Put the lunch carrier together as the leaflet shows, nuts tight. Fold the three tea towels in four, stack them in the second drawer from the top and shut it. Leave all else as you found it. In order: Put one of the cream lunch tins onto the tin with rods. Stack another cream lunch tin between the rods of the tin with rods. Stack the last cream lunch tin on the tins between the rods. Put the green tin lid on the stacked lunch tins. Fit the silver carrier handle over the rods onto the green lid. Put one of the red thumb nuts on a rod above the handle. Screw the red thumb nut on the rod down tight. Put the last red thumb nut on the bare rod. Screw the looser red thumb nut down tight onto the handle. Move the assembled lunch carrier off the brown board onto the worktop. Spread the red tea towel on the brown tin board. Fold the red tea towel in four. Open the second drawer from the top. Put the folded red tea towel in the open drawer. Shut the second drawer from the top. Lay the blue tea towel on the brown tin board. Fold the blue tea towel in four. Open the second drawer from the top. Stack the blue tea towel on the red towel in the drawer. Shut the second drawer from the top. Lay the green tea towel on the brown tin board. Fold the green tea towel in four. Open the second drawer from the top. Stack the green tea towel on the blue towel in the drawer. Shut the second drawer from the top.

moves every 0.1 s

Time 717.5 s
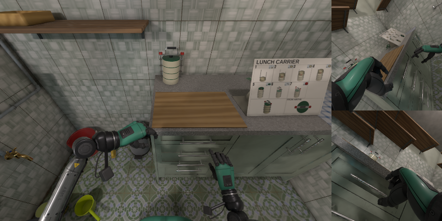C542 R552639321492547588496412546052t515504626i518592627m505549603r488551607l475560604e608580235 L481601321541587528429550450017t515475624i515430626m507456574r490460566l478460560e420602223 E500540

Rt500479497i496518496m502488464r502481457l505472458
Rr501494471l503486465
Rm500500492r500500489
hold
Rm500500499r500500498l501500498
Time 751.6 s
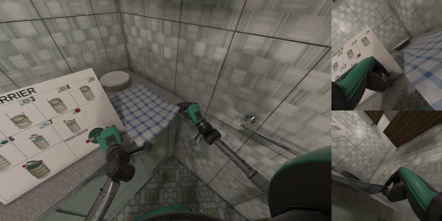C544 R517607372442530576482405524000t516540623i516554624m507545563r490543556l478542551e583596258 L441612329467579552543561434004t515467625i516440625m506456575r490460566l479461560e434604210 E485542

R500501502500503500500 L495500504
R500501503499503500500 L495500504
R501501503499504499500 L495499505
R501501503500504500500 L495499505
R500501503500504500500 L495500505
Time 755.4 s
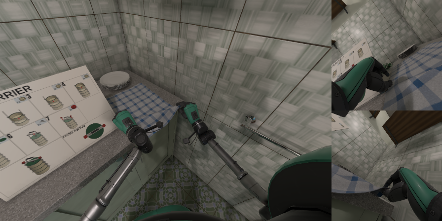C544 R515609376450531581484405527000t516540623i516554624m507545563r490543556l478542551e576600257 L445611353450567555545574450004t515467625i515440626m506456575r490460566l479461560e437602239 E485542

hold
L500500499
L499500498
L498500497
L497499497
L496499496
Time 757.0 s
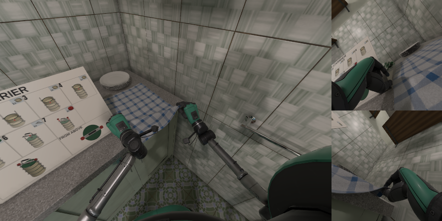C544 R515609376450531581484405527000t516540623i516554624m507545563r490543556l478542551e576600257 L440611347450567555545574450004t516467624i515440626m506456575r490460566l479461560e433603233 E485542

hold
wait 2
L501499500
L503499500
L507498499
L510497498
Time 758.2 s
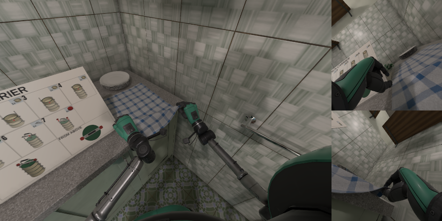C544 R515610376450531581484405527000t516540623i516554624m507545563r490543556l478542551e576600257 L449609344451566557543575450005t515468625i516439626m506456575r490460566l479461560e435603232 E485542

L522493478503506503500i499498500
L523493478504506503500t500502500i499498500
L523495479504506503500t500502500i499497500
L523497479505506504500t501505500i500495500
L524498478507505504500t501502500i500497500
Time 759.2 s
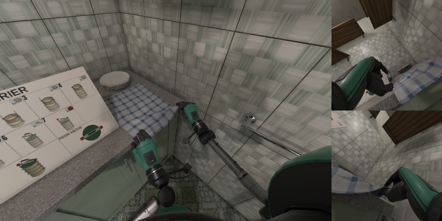C544 R515610376450531581484405527000t516540623i516554624m507545563r490543556l478542551e576600257 L475605322456543579521590462020t515478624i515428626m506456575r490460566l479461560e434604221 E485542

L507501493503502501500
L503501497
hold
hold
L500500500
Lt500501500
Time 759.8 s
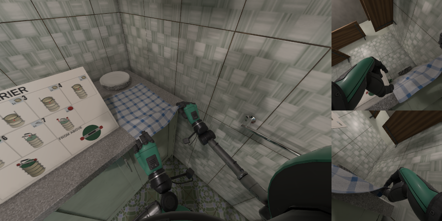C544 R515610376450531581484405527000t516540623i516554624m507545563r490543556l478542551e576600257 L477606320457541581519591464024t515480624i515426626m506456575r490460566l479461560e434604221 E485542

L500503500501500501500
L501507500t500502500i500498500
L502513501503500502500
L502519502505500503500t500502500i500497500
L502524502507500504500t500503500
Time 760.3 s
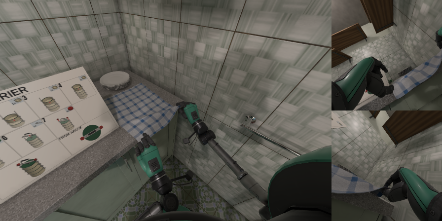C544 R515610376450531581484405527000t516540623i516554624m507545563r490543556l478542551e576600257 L477611320456536582516593468027t515482624i515424626m506456575r490460566l479461560e435605222 E485542

L503527503507500504500i499498500
L501525505507500503500t501503500i500498500e508500514
L497521507506500503500t500502500e506499514
L493514509504500502500e503499511
L490508511
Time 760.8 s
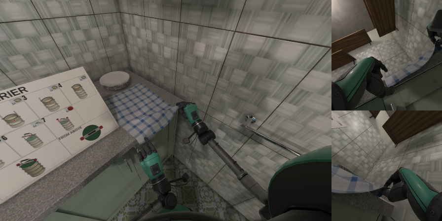C544 R515609376450531581484405527000t516540623i516554624m507545563r490543556l478542551e576600257 L476622323454523586510597480032t515485624i515421626m506456575r490460566l479461560e438604228 E485542

L488504512501500500500
L488502511501500501500t500497500i500503500
L491497509t500496500i500504500m500500499r500500499
L495492505t501491499i501508499m500500497r500500497l500500498
L498488502500500500500t500496500i500504500m500501500r500500499l500500501
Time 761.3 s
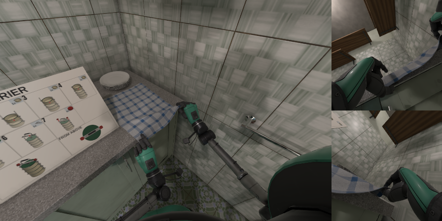C544 R515609376450531581484405527000t516540623i516554624m507545563r490543556l478542551e576600257 L471622329454521586510598481026t515482624i515425625m506456573r490460565l479461559e436604231 E485542

L500487499t500496500i500505500m500500501r500500501l500500501
L501488498t499498501l500500501
L501490498t500497500i500505500
L500493499t500497500
L500495500
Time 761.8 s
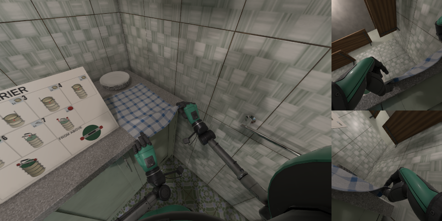C544 R515609376450531581484405527000t516540623i516554624m507545563r490543556l478542551e576600257 L471616328454521586510598481018t515477624i516431625m506456574r490460566l479461560e434604229 E485542

Lt500493499i500507499m500500498r500500498l500500499
Lt500501500i499500500m499500500r499500500l501500500
Lt500495499i500506499m500500499r500500499l500500499
Lt500501501i500497501m500500501r500500501l500500501
Li500498500
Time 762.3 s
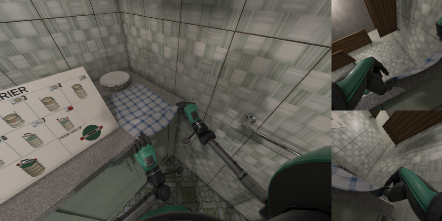C544 R515609376450531581484405527000t516540623i516554624m507545563r490543556l478542551e576600257 L471616328454521586510598481012t515473624i516435625m506456574r490460566l478461559e434604229 E485542

hold
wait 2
Lt500497500i500501500
Lt500496499l501500499
L500501499t501491498i501507499m500500498r500500498l501500498
Lt500499500i500499500m499500500r500500499l501500500
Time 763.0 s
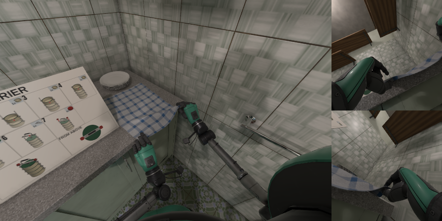C544 R515609376450531581484405527000t516540623i516554624m507545563r490543556l478542551e576600257 L471616328454521586510598481007t516468624i516437625m506456573r490460565l479461559e434604229 E485542

L500500500t500495499i500504499m500500499l500500499
Lt499503501i499498501m500500501r500500501l500500501
L500500500t499501500i499500500
Lt500495499i500505499m500500499r500500499l500500499
Lt500501500i500501500m500500501r500500501l500500501
L500500500t501494499i501506499m500500499r500500499l500500499
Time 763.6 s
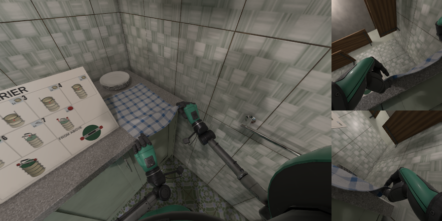C544 R515609376450531581484405527000t516540623i516554624m507545563r490543556l478542551e576600257 L471616328454521586510598481004t515467624i516438625m506456574r490460566l479461559e434604229 E485542

Lt500503501i500498501m500500501r500500501l500500501
L500500500t500499500i500501500
Lt499502501i499498501
L500501500t500498500i500502500
Lt501491497i501509497m500500498r500500498l501500498
Lt500499500i500501500m500500501r500499500l501500500
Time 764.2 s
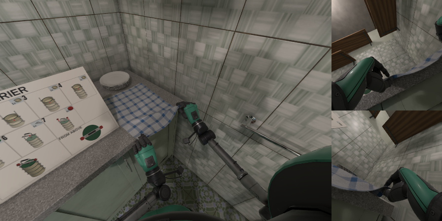C544 R515609376450531581484405527000t516540623i516554624m507545563r490543556l478542551e576600257 L471616328454521586510598481000t516462623i516444624m506456573r490460565l479461559e434604229 E485542

Li500499501m500500501r500500501
Lt499501502i499499502r500500501l500500501
L500500499t500498501i500503501
Lt500496500i501506500
Lt500495500i501507500
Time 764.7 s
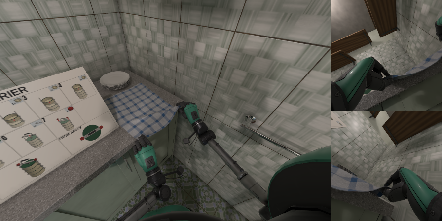C544 R515609376450531581484405527000t516540623i516554624m507545563r490543556l478542551e576600257 L472616328454521586510598481000t515462624i516445626m506456575r490460566l479461560e434604229 E485542

L500500500t500495500i501507499
Lt500495500i501506499
Lt500493499i501507498
Lt500493499i501504499
Lt500490497i501510497m500500499r500500499l500500499
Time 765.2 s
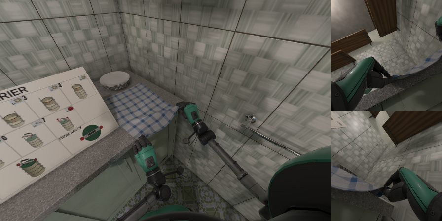C544 R515609376450531581484405527000t516540623i516554624m507545563r490543556l478542551e576600257 L472617328454521586510598481000t515461626i516445626m506456575r490460566l479461560e434604229 E485542

Lt501484494i503517494m500500497r500500497l500500497
Lt502478491i504524490l501500497
Lm500500497r500500497
Lm500500497r500500497l501499497
Lm500500497
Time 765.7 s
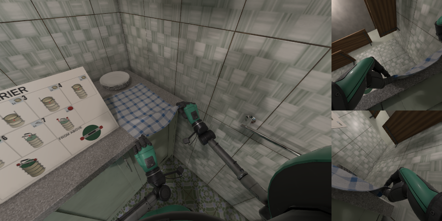C544 R515609376450531581484405527000t516540623i516554624m507545563r490543556l478542551e576600257 L472617328454521586510598481000t516461625i517447626m506456570r490460562l479460556e434604229 E485542

Lm500500497r500500497
Lm500500497r500500497l500500498
Lm500500497l500500498
Lm500500497r500499497l500500498
Lm500500497l500499498
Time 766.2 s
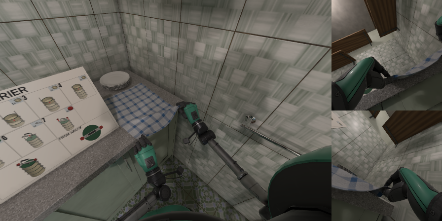C544 R515609376450531581484405527000t516540623i516554624m507545563r490543556l478542551e576600257 L472617328454521586510598481000t516461625i517447626m506456566r490460558l479460553e434604229 E485542

Lm500500497
Lm500499498r499499499
Ll500499499
Lm500499499r499499499
Lr500498499
hold
R501499499 L501499500
R502499498 L501497499
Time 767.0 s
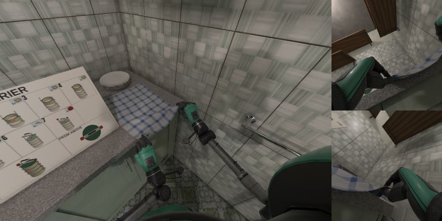C544 R516609376450531581484405527000t516540623i516554624m507545563r490543556l478542551e576600257 L472616328454521586510598481000t516461625i517447626m506455562r490457556l478458551e435604229 E485542

R504498496 L503493498499500499500e497499501
R506496493500501500500 L505490497498501499500
R509495491500502500500 L507488497497501499500
R510494490500502500500 L508486496497501498500
R511494490500503500500 L509484496497501498500
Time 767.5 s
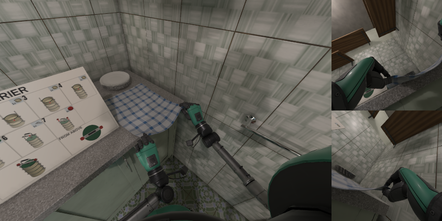C544 R520607372452531582485405527000t516540623i516554624m507545563r490543556l478542551e578599252 L475610326456526586512597477000t516461625i517447626m506455562r490457556l478458551e434604228 E485542

R511494490 L509485495497502499500
R510494491501502500500 L508486496498501499500
R508495493501502500500 L506488497498501499500
R506496495 L504491498498501499500
R504498496500501500500 L503495498
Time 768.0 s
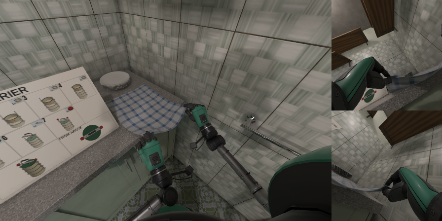C544 R524605368455531584485405527000t516540623i516554624m507545563r490543556l478542551e580599246 L479605325458531585513595472000t516461625i517447626m506455562r490457556l478458551e434604226 E485542

L502498499
hold
hold
hold
R500496500 L499496501
R500492500499501500500 L499491502
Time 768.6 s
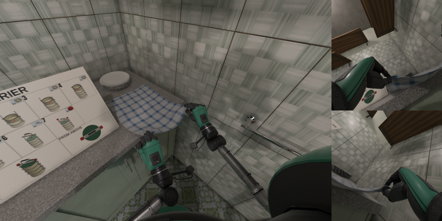C544 R525604368455531584486405527000t516540623i516554624m507545563r490543556l478542551e580599245 L479604325458531585513595472000t516461625i517447626m506455562r490457556l478458551e434604225 E485542

R501486499499502500500 L498484503499501499500
R501479498500502500500 L496478505499502499500e492499503
R502473498499503499500 L495472506499502499500e491498504
R502469499499503499500 L495469507499502500500
R502467499499503500500 L495467507500502500500
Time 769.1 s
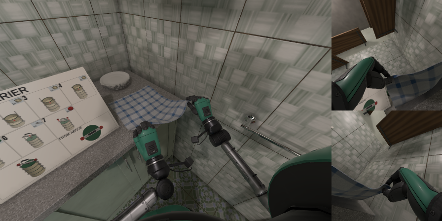C544 R526591367460533585486405530000t516540623i516554624m507545563r490543556l478542551e580599242 L477590328461533586513594470000t516461625i517447626m506455562r490457556l478458551e431604227 E485542

R502467499499503500500 L495467508500502500500
R502467499499503500500 L494467508499502500500
R501467499500503500500 L493467508499502499500e496499508
R499467500500503500500 L493468509500502499500
R498467500500503499500 L492468510500502500500
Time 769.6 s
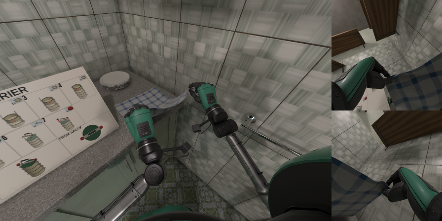C544 R526573367465534587488406532000t516540623i516554624m507545563r490543556l478542551e578599242 L474572333464534587513594468000t516461625i517447626m506455562r490457556l478458551e430603230 E485542

R497467500 L492468510
R497467501500502500500 L491468510500501500500
R497467501 L491469510501501500500
R496467501500501500500 L490470510501501500500e499496516
R496467501500501500500 L490470511e499495517
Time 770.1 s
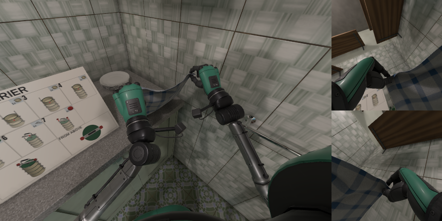C544 R525555368467535588488406532000t516540623i516554624m507545563r490543556l478542551e575601249 L469556339466534588512594468000t516461625i517447626m506455562r490457556l478458551e431601237 E485542

R496467502500502500500 L490469511500501500500e494491523
R496467501501502500500 L491469510e485486530
R496468501501502500500 L491470510500501501500e481482532
R496467501500502500500 L492469510500502501500e484482530
R496466500 L493468509e486480529
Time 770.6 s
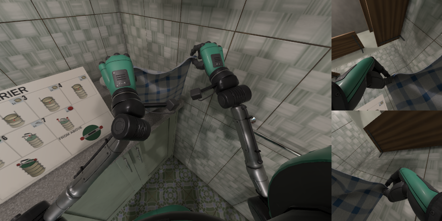C544 R523538368470534589489406533000t516540623i516554624m507545563r490543556l478542551e570601261 L464539344467534588511594468000t516461625i517447626m506455562r490457556l478458551e424594252 E485542

R497467499500501500500 L494468508e492481526
R498467499500502500500 L495467507e494479525
R499468498 L496468505e493478526
R500467498500502500500 L496467504e498480524
R500467498 L498466504e505483521
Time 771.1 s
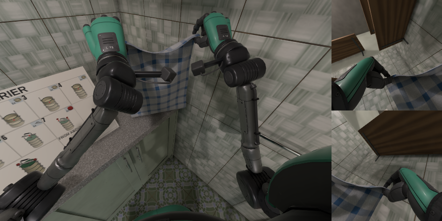C544 R522520368473535590490406533000t516540623i516554624m507545563r490543556l478542551e566597276 L462521348467534588512594468000t516461625i517447626m506455562r490457556l478458551e421583266 E485542

R500467498501502500500 L499466504
R500472498 L499470502
R500476498500501500500 L499475502
R500483498500501500500 L499482501
R500489499 L500488501
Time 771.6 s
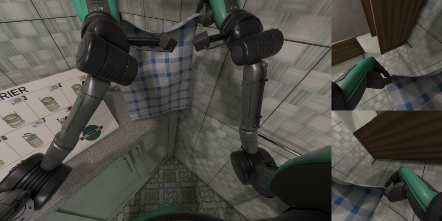C544 R522508367475534591491406533000t516540623i516554624m507545563r490543556l478542551e563590289 L461508349467535588512594468000t516461625i517446626m506455562r490457556l478458551e425576274 E485542

hold
hold
hold
R500499499
hold
